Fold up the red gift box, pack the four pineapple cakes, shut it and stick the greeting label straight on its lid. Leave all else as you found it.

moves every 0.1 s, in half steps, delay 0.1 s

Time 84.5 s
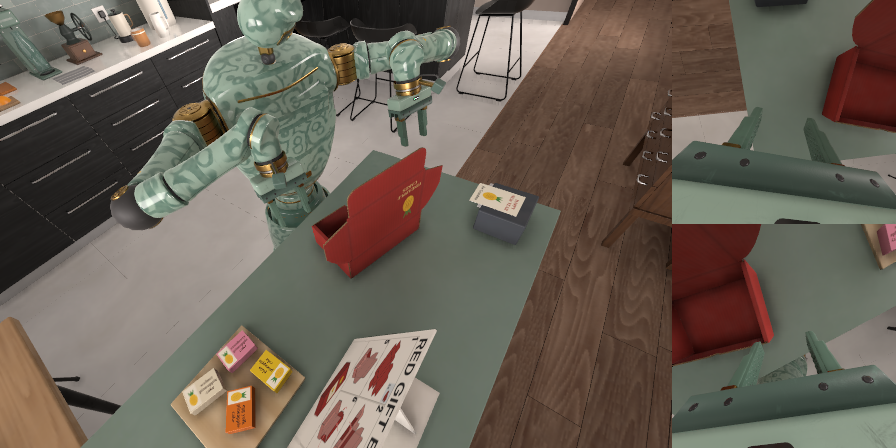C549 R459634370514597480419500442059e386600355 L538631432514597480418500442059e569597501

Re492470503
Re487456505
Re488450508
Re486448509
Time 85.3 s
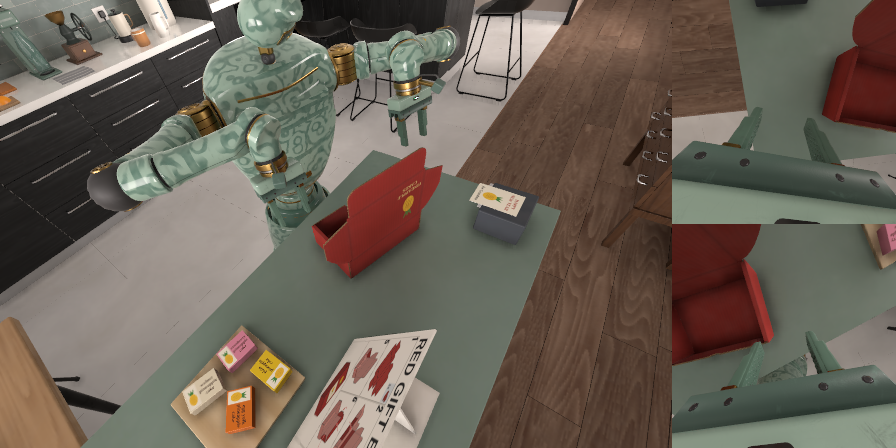C549 R459634370514597479419500442059e383588357 L538631432514597480418500442059e569597501

R479502464499500499500
R459506432496498496500
R447510413494498495500
R447510410494500495505
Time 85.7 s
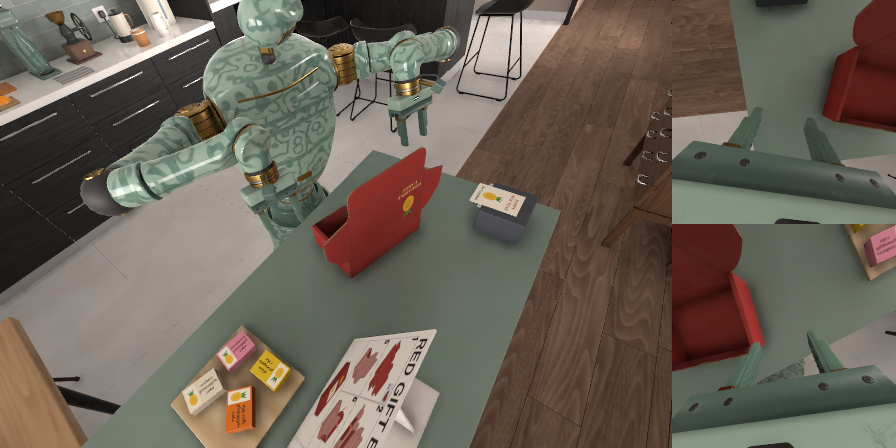C549 R454635360516596478419500441063e376591357 L538631432514597480418500442059e569597501

R450508410494500497500
R450508410494498497500
R447508410493498496500
R447510410493500496505
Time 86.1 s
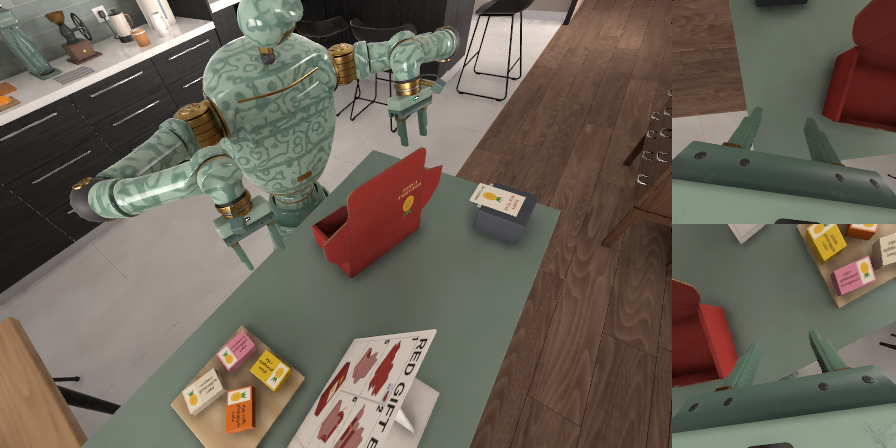C549 R443637341519595475420500440068e363598361 L538631432514597480418500442059e569597501

R448508411493500496500e461510519
R450508410493500496503
R450508410493500496500
R447508410494498495500
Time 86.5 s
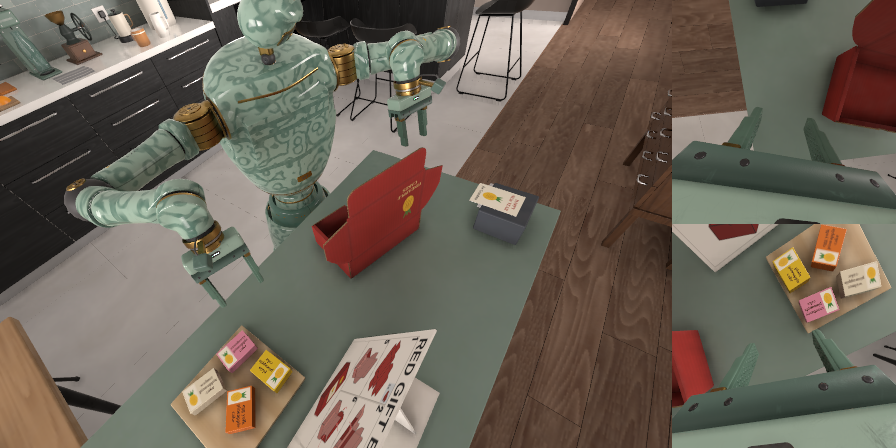C549 R431639320522593471420500440076e354602365 L538631432514597480418500442059e569597501

R448508411494498495500
R448508411493500496505
R450508410493500496500
R451508411493500496500
